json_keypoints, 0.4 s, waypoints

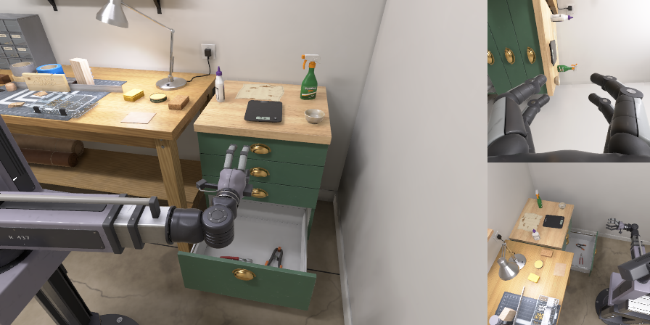R 591 327 808, 0 100 1, 0 -1 100, 67, tips 18 -41 147, 18 41 146, -18 41 146, -18 -41 146. Camera 724 -313 1273, -16 80 -58, 98 19 0
{"arm": {"points": [590.9, 206.6, 806.1, 590.8, 327.1, 764.2, 591.0, 326.0, 851.0], "thumb": [18.5, -41.3, 146.6], "index": [18.4, 41.4, 146.4], "middle": [-18.4, 41.4, 146.3], "ring": [-18.4, -41.4, 146.5]}}

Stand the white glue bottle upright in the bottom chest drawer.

{"arm": {"points": [590.8, 206.5, 912.5, 590.8, 326.5, 869.1, 590.9, 326.6, 955.5], "thumb": [18.5, -41.8, 146.9], "index": [18.4, 41.5, 146.3], "ring": [-18.4, -41.3, 146.5]}}
